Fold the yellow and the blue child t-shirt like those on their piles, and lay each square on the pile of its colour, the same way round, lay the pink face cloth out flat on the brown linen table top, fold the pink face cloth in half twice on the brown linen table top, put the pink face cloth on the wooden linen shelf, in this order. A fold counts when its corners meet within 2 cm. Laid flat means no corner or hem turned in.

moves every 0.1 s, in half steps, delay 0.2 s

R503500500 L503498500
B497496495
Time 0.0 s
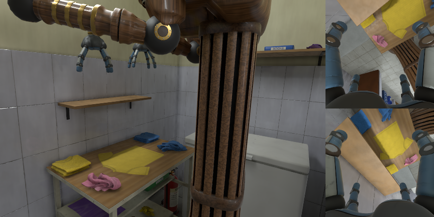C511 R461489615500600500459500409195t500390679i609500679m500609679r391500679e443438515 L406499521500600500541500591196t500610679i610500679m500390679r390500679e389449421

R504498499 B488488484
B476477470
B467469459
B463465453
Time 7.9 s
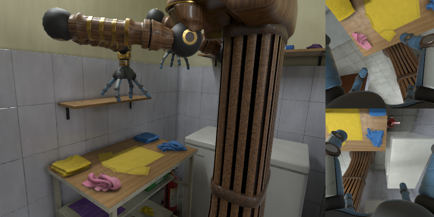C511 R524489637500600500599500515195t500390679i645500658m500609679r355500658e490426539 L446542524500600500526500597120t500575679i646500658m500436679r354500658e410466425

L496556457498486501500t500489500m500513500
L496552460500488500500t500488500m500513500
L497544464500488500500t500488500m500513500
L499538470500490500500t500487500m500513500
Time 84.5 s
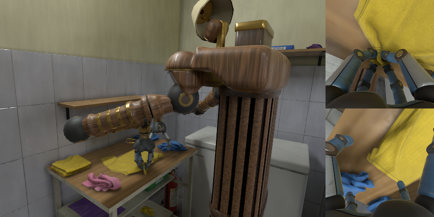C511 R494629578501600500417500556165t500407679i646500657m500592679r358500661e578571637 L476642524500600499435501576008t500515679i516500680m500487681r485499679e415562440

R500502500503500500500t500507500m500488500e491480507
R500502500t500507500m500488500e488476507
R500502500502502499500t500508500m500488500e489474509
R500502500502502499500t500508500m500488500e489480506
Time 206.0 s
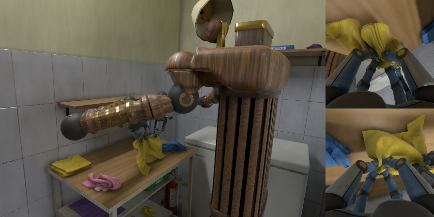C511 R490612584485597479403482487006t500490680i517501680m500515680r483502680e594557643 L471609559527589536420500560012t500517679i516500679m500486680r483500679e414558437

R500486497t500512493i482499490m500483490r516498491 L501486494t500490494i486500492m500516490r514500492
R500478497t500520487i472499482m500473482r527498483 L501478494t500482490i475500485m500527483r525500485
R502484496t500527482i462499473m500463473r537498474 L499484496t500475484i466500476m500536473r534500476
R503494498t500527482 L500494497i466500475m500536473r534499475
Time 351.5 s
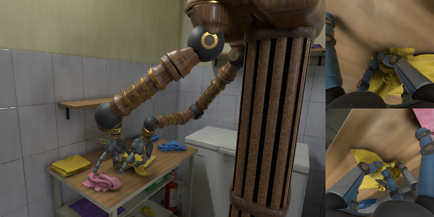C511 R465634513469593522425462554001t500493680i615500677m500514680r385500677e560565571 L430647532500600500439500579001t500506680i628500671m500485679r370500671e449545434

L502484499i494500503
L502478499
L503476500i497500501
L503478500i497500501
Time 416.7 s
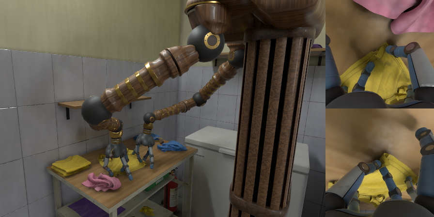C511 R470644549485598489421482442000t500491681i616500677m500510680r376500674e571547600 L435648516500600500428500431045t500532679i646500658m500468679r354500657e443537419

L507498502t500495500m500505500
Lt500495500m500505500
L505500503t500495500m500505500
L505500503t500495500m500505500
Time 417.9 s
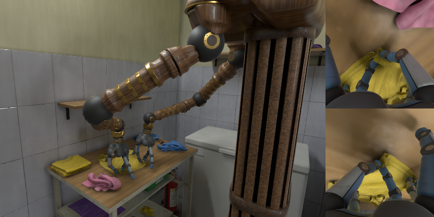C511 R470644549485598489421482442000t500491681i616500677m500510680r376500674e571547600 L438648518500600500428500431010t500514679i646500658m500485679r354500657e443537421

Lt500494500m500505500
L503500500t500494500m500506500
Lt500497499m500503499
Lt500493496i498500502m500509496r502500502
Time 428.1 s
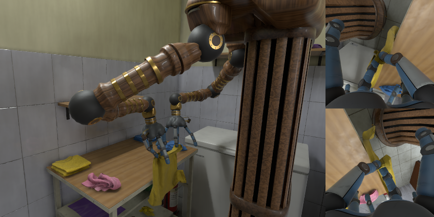C511 R525610534505597477481478404000t500491681i616500677m500511680r376500674e600532618 L497610496523597503411522459002t500510681i615500677m499488681r384500677e443531398

R487510510 L486510508499500498500
R482514512499500498500 L482514512
R480516516499500498500 L478516515499502498500
R478516517499500496500 L477516516498502497500
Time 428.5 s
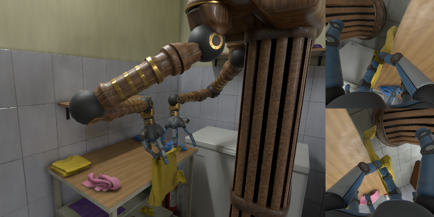C511 R522612537506597476481478404000t500491681i616500677m500511680r376500674e599532618 L494612498524597502412523459002t500510681i615500677m499488681r384500677e442531399

R476518519 L475518517498500497500
R473518521499500498500 L474518518498500497500
R473518521498500497500 L472518520
R472518522498500497500 L471518521499500498500
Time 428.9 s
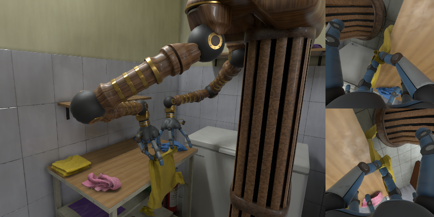C511 R517617541509596475480477405000t500491681i616500677m500511680r376500674e595533617 L488617502527596499412524459002t500509681i615500677m499488681r384500677e442531403

R469516522498500497500 L469516522498500497500
R466516524498500497500 L466514524498500497500
R464514526498500497500 L464514526498500497500
R465510527 L463512524e500506528
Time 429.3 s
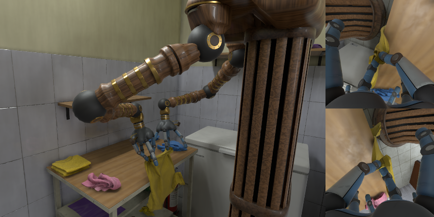C511 R510621546512595473479475405000t500491681i616500677m500511680r376500674e590534616 L481621507529596497412526459002t500509681i615500677m499488681r384500677e441531409

R465508527500500500500 L461508525500500500500
R464506529e469492496 L461506525
R462506530501498502500e468490498 L460504529501502502500
R458506531e469494496 L460504529
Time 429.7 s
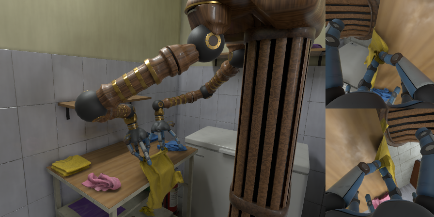C511 R501623552513595472479475406000t500491681i616500677m500511680r376500674e584533615 L472623513531595496413527459002t500509681i615500677m499488681r384500677e440532414

R458504531500498503500e469496494 L457504529
R459502532502498503500e469494494 L457504529502500503500
R459502532502498503500e467492493 L458502531
R459504532e467494493 L458502531502502503500
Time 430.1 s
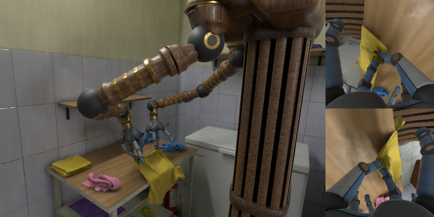C511 R492624560513595472481475405000t500491681i616500677m500511680r376500674e578531614 L463624520530595496412526460002t500509681i615500677m499488681r384500677e439531421

R458502534502498503500e465494492 L458502531
R459502532e464494490 L456502532
R458502531501498504500e463492489 L458502531502500503500
R458502531 L458502528
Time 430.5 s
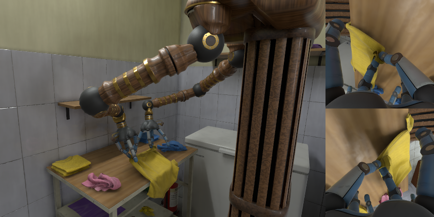C511 R482625567512595473483475405000t500491681i616500677m499511680r376500674e571530613 L453625527530595497412526461002t500509681i615500677m499488681r384500677e439529429

R460502529 L458502528502502503500
R461502528504498505500 L460502529504502505500
R462502530505498506500 L461502528505502506500
R464502529506498508500 L463502527506502508500
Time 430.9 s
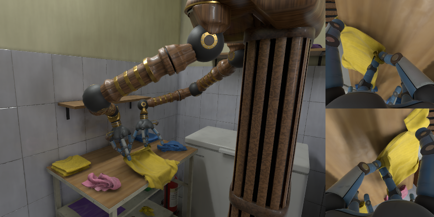C511 R472626574511596473485475404000t500491681i616500677m499511680r376500674e564529610 L443626534528596498411525463002t500509681i615500677m498488681r384500677e439528436

R465502527507498509500 L464502526506500508500
R466502524507498509500e475492491 L464500526507500509500
R466502524506498508500e475488491 L466500524507502509500
R467502523506498508500 L467502523506502508500
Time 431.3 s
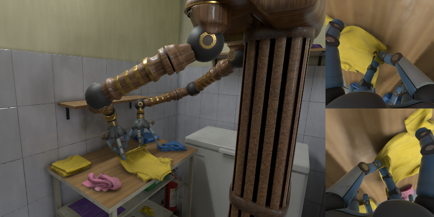C511 R464627580506597477488478403000t500491681i616500677m499511680r376500674e559527608 L434627540523597502409522464002t500509681i615500677m498488681r384500677e439526441

R470500524506498508500 L469502522506502508500
R472500522505498509500 L472500520506500508500
R473500521505498509500 L474500518505500506500
R476500519505498506500 L476500519503502508500
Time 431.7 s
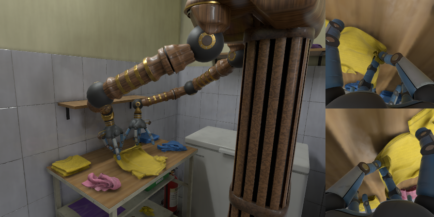C511 R456628586501598481490481402000t500491681i616500677m499511680r376500674e555526607 L427628546518598506408519466002t500509681i615500677m498488681r384500677e439525445

R478500517505498506500 L477500516503502508500
R480500516505498506500 L478500515505500506500
R483500511504500505500 L483500514504500505500
R491498505502500503500 L492500506502500503500
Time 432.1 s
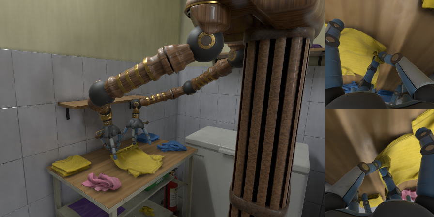C511 R450629590497599483493483402000t500491681i616500677m499511680r376500674e553526605 L421628550514599509407516468002t500509681i615500677m498488681r384500677e439525448

R498498501
R503498500
hold
hold
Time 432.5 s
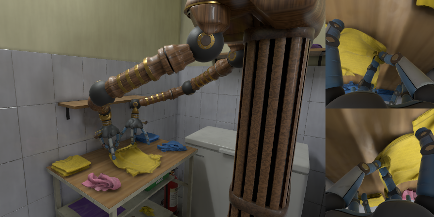C511 R449629591495599484493484402000t500491681i616500677m499511680r376500674e552526605 L420629551513599509407515468002t500509681i615500677m498488681r384500677e440525449

hold
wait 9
R497498502502500503500 L496498501502500503500
R491500505505500506500 L489500506502500506500
R488502507505500506500e487496493 L486502508503500508500
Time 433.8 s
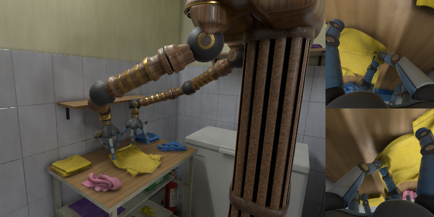C511 R449629591495599485493484401000t500491681i616500677m499511680r376500674e552526605 L420629551513599510406515468002t500509681i615500677m498488681r384500677e440525449

R486504511506500508500 L486502511506500508500
R483504514509500508500 L483504514507498509500
R482506512509502508500 L480506513507498512500
R480506513509502511500 L478508515507500512500
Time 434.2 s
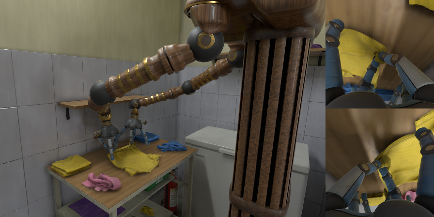C511 R445630594490599489494488401000t500491681i616500677m499511680r376500674e551526605 L416630554507599513406511468002t500509681i615500677m498488681r384500677e440525450

R478510515510500513500 L478510515507500512500
R478512517510500513500 L480512516507498512500
R478510517509502511500 L478512517507498512500
R478510517506502508500 L477512516505498509500
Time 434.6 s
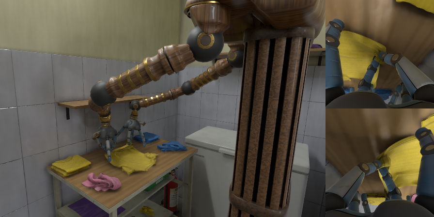C511 R439632597482598495494494400000t500491681i616500677m499511680r376500674e551527603 L410632558499598518405505468002t500510681i615500677m498488681r384500677e441526451

R477512516505502503500 L476512514504496505500
R478516517504504502500 L477514516502496503500
R478516515 L478514515500496503500
R481514515501502502500 L480514513500496503500
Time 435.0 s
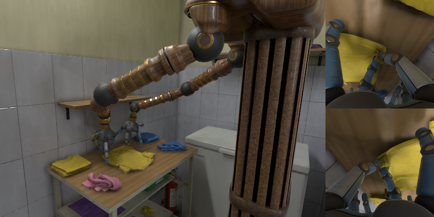C511 R434635602478598500493498400000t500491681i616500677m499511680r376500674e546528599 L404635562494598521406502466002t500510681i615500677m498488681r384500677e443527456

R484514515503502500500 L482514512501496502500
R486512514503502500500 L486512511501496502500
R487508510 L488510507
R495504504501502502500 L494504502500498503500
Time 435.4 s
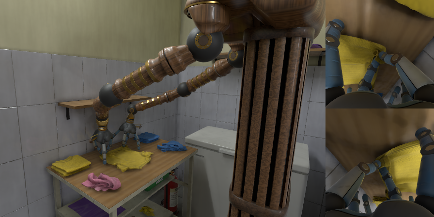C511 R429640605478598500491498400000t500491681i616500677m499511680r376500674e540529593 L399639565493598521407501463002t500510681i615500677m498488681r384500677e447528464

hold
hold
hold
hold
